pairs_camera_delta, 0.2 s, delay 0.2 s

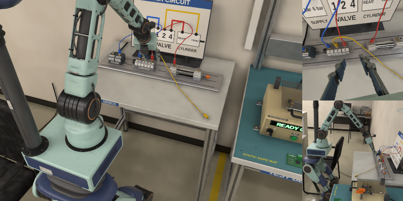R 4 -213 1432, 19 34 92, 97 7 -23, 48. Camera 911, -1 -76 -65

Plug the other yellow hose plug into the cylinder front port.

position x=+53 y=+33 z=-55 rotation rx=-16.6 ry=-3.8 rz=-3.9
